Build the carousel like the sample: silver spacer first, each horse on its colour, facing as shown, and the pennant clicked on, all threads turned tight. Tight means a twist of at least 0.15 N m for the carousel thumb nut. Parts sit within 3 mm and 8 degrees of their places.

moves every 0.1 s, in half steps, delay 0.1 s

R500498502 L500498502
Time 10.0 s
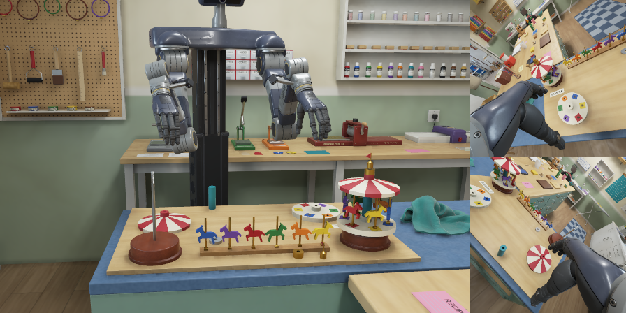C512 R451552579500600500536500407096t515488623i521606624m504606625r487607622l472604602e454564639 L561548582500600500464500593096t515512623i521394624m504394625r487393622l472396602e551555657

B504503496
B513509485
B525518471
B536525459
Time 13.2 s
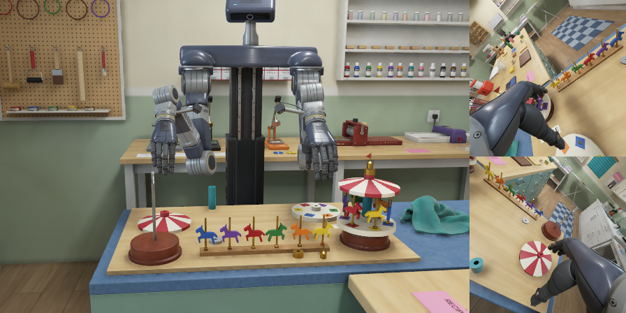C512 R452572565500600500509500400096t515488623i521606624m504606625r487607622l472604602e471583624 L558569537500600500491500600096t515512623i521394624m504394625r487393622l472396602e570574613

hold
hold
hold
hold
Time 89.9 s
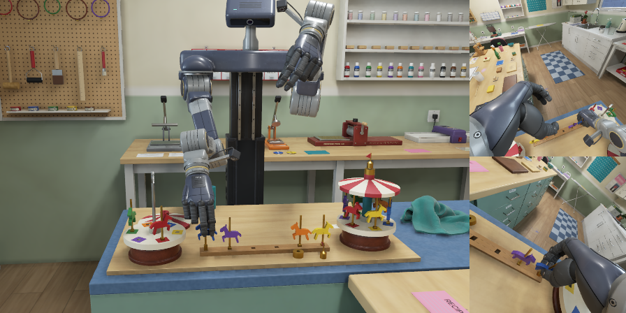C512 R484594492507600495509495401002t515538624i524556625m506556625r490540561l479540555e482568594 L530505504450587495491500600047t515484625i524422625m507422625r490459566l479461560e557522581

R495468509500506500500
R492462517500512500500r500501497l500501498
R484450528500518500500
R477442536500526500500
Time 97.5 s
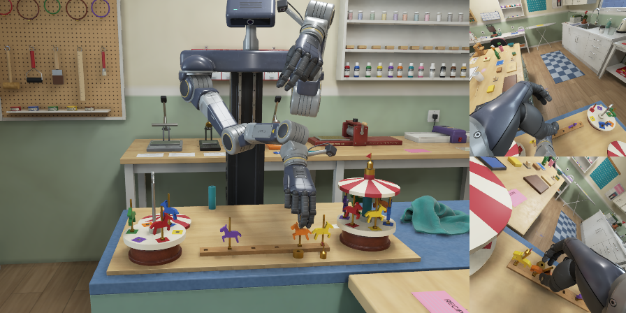C512 R544591498497600495507495400022t514528624i524565625m506565625r490540566l478539559e505554594 L530505504450587495491500600047t515484625i524422625m507422625r490459566l479461560e557522581

hold
R498512502
R498526502498498498500
R498528502
R498520502
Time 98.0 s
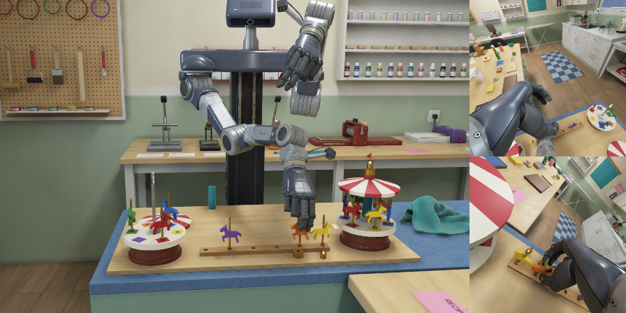C512 R544594497497600494508495400022t514528624i524565625m506565625r490540566l478539559e504556594 L530505504450587495491500600047t515484625i524422625m507422625r490459566l479461560e557522581

R498510504
R498502504
hold
hold
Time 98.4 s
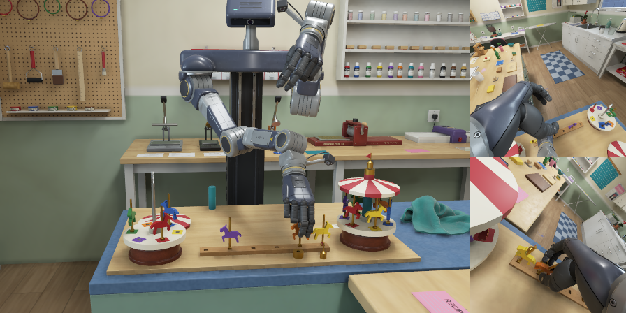C512 R544597498497600494508494400022t514528624i524565625m506565625r490540566l478539559e503557595 L530505504450587495491500600047t515484625i524422625m507422625r490459566l479461560e557522581

Rt501505500i500495500m500495500
hold
Ri500495500m500495500
Rt500504500i500495500m500495500
Rt500504500i500495500m500495500
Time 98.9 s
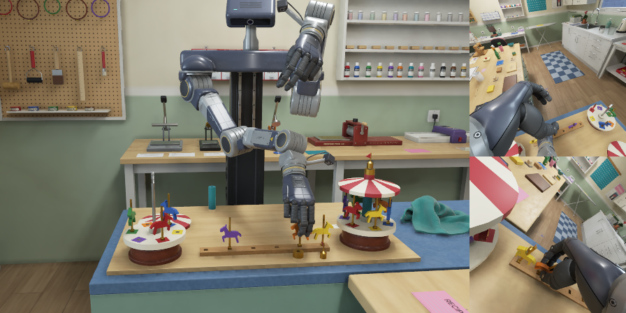C512 R544597498497600494508494400012t515533624i524560625m506560625r490540566l478539559e503557595 L530505504450587495491500600047t515484625i524422625m507422625r490459566l479461560e557522581

Rt500504500i500495500m500495500
Rt500504500i500495500m500495500
Rt500503499i499498499m500499499
Rt501511496i498496498m500496497r500501498l501500498
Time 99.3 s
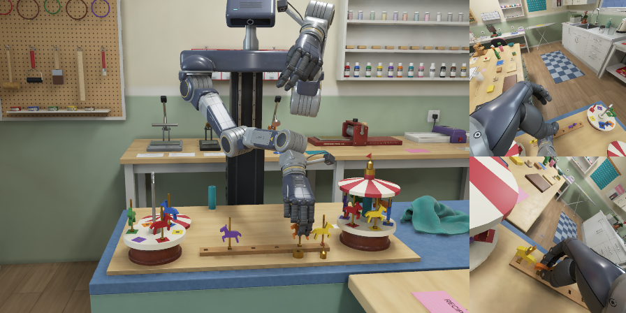C512 R544597497497600494508494401005t515535625i524555626m506555626r490540566l478539559e503557595 L530505504450587495491500600047t515484625i524422625m507422625r490459566l479461560e557522581

Rt502519493i498493497m500493496r500500497
R498494502t502520492i498491496m499491495r500500497l501500497
R498484502i498490496r500500497
R498476502r500500497l501500498
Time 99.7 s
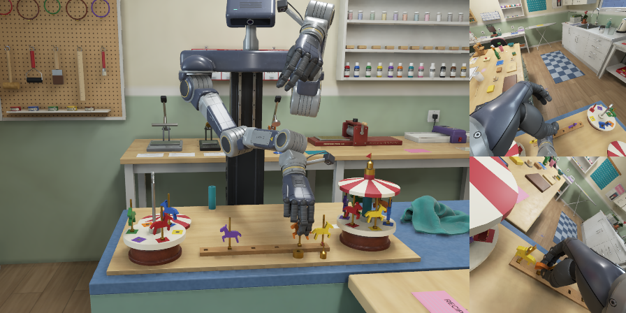C512 R544596497497600494508494400003t515538624i523555625m506555625r490540563l479539557e503557595 L530505504450587495491500600047t515484625i524422625m507422625r490459566l479461560e557522581

R498474504t502518493m500491496r500500497l501500498
R495476509r500500497l500500498
R485478515500498500500
R473478529500494500500r500501497l500500498
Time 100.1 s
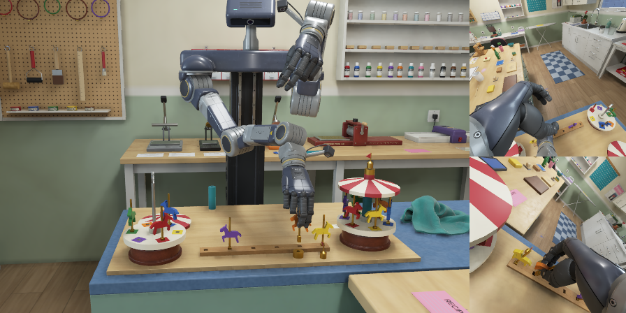C512 R543591498497600494508494401002t515538624i523555625m507555625r490540560l479539554e504556595 L530505504450587495491500600047t515484625i524422625m507422625r490459566l479461560e557522581

R458474544500492500500
R443470556500492500500e485548538
R432464565500490500500r500501499l500501499
R421464562502488500500
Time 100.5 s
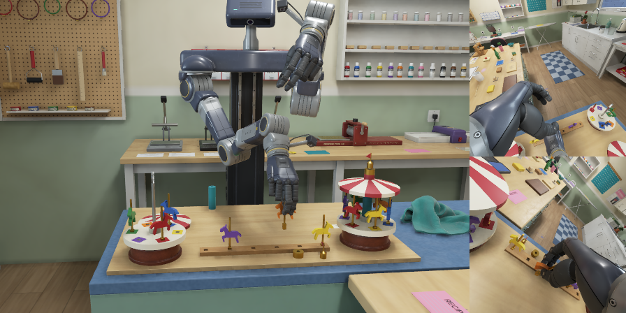C512 R533585508498600493514494401002t515538624i523555625m507555625r490541557l479539552e501566602 L530505504450587495491500600047t515484625i524422625m507422625r490459566l479461560e557522581

R410470549502488502500
R402478531502490502500r500501499l500501499
R395482516500490500500
R392484508500490500500
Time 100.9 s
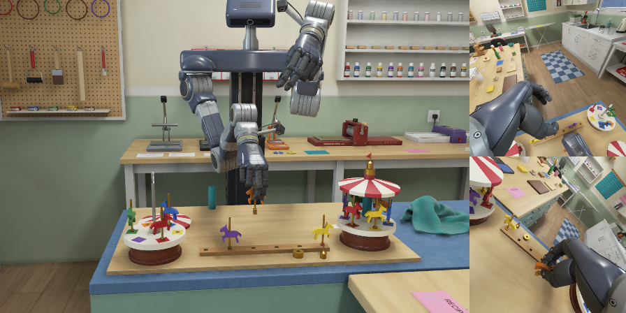C512 R513579517498600493522494403002t515538624i523555625m507555625r490542556l478541551e494574607 L530505504450587495491500600047t515484625i524422625m507422625r490459566l479461560e557522581

R394484508502490500500
R394484510502490500500
R394484508500490500500
R394484508500490502500
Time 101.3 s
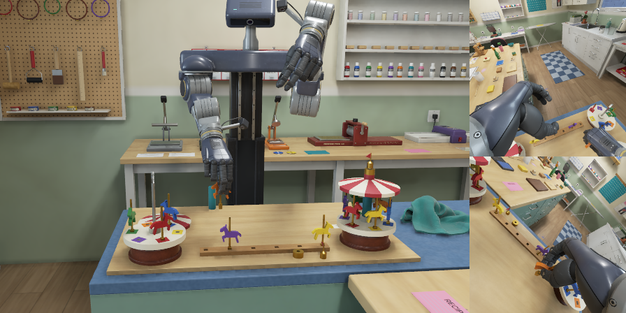C512 R490576518499600494530494405002t515538624i523555625m507555625r490542556l478541551e486576605 L530505504450587495491500600047t515484625i524422625m507422625r490459566l479461560e557522581

R394484508500492500500
R396484508500492500500
R400486507500490500500e467482469
R410490500500490500500
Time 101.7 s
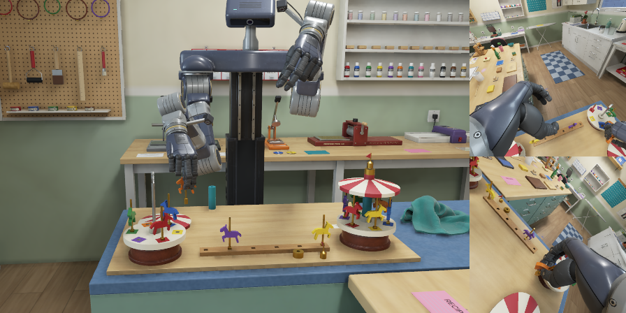C512 R467573520499600493536494407002t515538624i523555625m507555625r490542556l478541551e478574600 L530505504450587495491500600047t515484625i524422625m507422625r490459566l479461560e557522581

R425496489500492502500
R441504473500492502500
R456514454500490500500
R467520447500490500500
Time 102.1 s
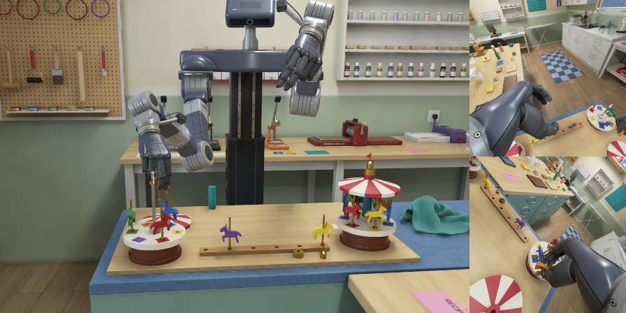C512 R451573515500600494543494410002t515538624i523555625m507555625r490542556l478541551e470569593 L530505504450587495491500600047t515484625i524422625m507422625r490459566l479461560e557522581

R475522450498492500500
R487522463498496500500
R494524482
R500518496498498502500
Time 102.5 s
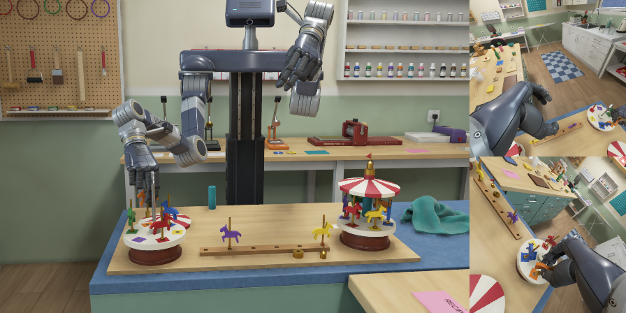C512 R446579505501600494548494412002t515538624i523555625m507555625r490542556l478541551e465564588 L530505503450587495491500600047t515484625i524422625m507422625r490459566l479461560e557522581

R500508502
hold
R502498502
R502498502
hold
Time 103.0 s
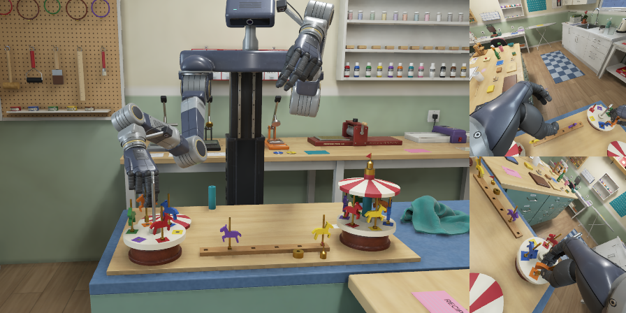C512 R446581505500600493548494413002t515538624i523555625m507555625r490542556l478541551e465565588 L530505504450587495491500600047t515484625i524422625m507422625r490459566l479461560e557522581

hold
R504498504
hold
hold
hold
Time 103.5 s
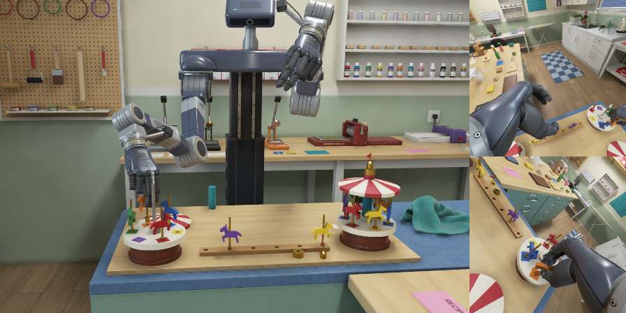C512 R446581505500600493548494413002t515538624i523555625m507555625r490542556l478541551e465565589 L530505504450587495491500600047t515484625i524422625m507422625r490459566l479461560e557522581

R502500502
R502502502500500498500
R502504504
R502504504
R502504502
